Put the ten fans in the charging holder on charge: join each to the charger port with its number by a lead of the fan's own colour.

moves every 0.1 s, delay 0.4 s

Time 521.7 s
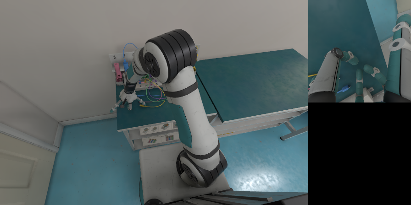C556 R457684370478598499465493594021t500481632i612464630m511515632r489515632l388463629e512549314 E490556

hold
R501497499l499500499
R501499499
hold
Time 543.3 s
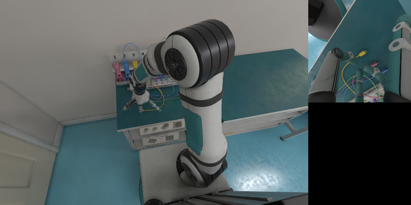C556 R483675361500600500503500600021t500481632i612464630m511515633r489515633l387463629e522538302 E490556

R500523502500501500500
R501519500
R501513499
R501509499t500501500i501500499m499498500r501498500
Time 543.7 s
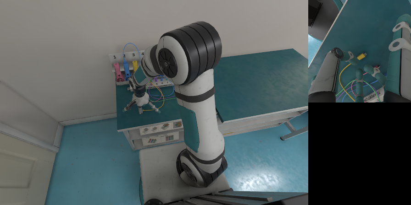C556 R483682362500600500504500600021t500481632i612464630m511515633r489515633l387463629e520541306 E490556

R501505499t500505500m497496500r503496500
R501502500m497496500r503496500
Rt500505500m497496500r503496500
Rt500499500i502499498m499498500r500501500
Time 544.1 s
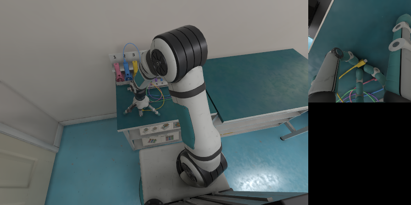C556 R483690363501600500505500600021t500481632i612464630m511515633r489515633l387463629e516545312 E490556

Rt500501499m499499499r501499499l501500501
Rt500503497i499500501m498498497r502498497l503501503
Rt500505496i495501504m498497497r503496497l507502506
Rt500505497i492502506m498497498l508503507
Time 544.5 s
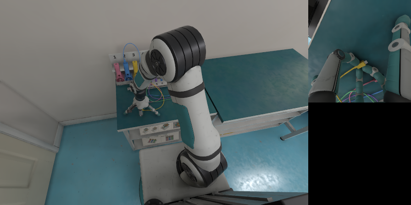C556 R482691363500600500505500600012t500485633i611464631m508511633r491511633l387463629e515546313 E490556

R501498499i493502506
R501495499i494502505l506502505
R501490499i494502505l506502505
R501485499i493502505l506502505
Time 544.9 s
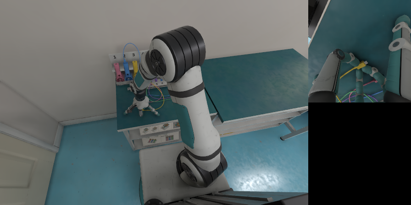C556 R482691363500600500505500600011t500486631i610464632m508511631r492511631l391464632e515546313 E490556

R501482499
R501482499
R501489499
hold
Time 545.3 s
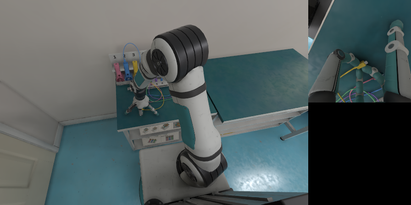C556 R482688363500600500505500600011t500486631i602467638m508511632r492511632l396466637e516545311 E490556

hold
hold
hold
R502485499503494502500t500507496m497494496r503494496
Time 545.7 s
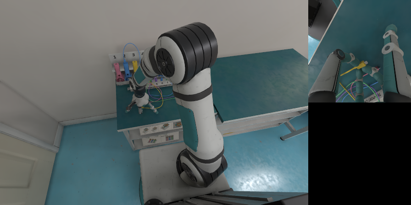C556 R482683363500600500505500600011t500486631i596469642m508511632r492511632l399467640e519542308 E490556

R502469499506486504500t500510493m495492494r505491493
R502454499510479505500
R502447499513473506500t500510492i504499497
R501450502515468504500
R500459507517465501500
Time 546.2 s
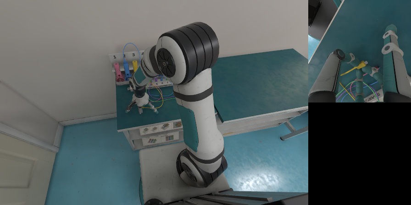C556 R483681362499600501501499600011t500486631i596469643m508511631r492511632l400467640e520541305 E490556

R499470511517464499500
R498478513516464496500
R498484514516464494500
R498487515517464492500
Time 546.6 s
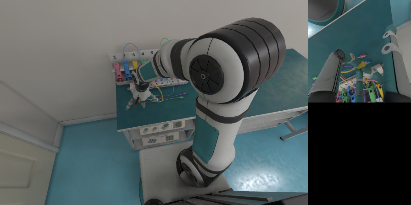C556 R482659364488598518463479591010t500486631i595469643m507510631r492511632l400467640e532532288 E490556

R498488516518466491500
R498489516519468491500r505490492
R499491513517476493500
R499493511515484496500
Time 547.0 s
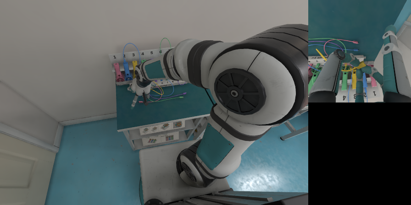C556 R481649370478592532421464550010t500486631i595469643m507510631r492511632l400467640e537530280 E490556

R499494510514488497500
R499494510514489498500
R501495510513492499500t500509494i504499497m498494496r503491494l501500501
R501496509512496500500t500508495m498495497
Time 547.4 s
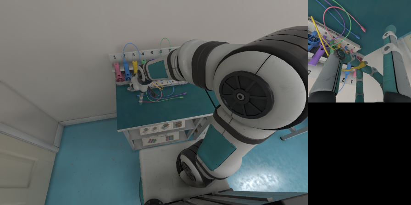C556 R479644377472585545405469500010t500486631i595469643m507510631r492511632l400467640e539530278 E490556

R499497507511497502500t500507495m499495497r502492495
R499497507510498503500
R500497508510498503500
R500497508510498502500
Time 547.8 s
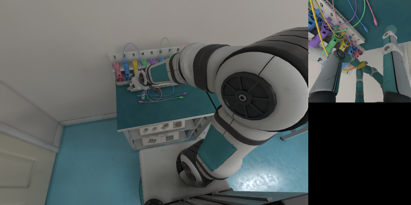C556 R478642382467575557406475478010t500486632i595469643m507510631r492511632l400467640e539530278 E490556

R499497509512499502500
R497497517519500503500
R496497526525501504500t500508494r503492494
R495498533528503503500t500509493m498494496r504491493
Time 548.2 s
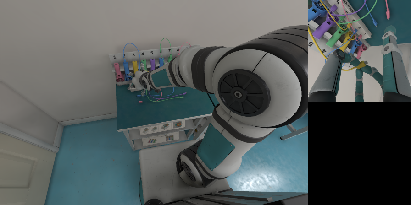C556 R477640386462564567407476471010t500486632i594470644m507510631r491510632l402468641e538530279 E490556

R494499537529505501500t500511492m497493495r505491492
R494502541528506499500m497492495r505490492
R493505546526506498500
R493506547522506497500
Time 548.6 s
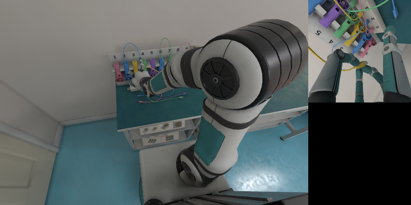C556 R476639394460543581409481464010t500486632i594470644m507510631r491510632l402468641e533532288 E490556

R494505538513504498500
R497502525m494492493r507491492
R499499512
hold
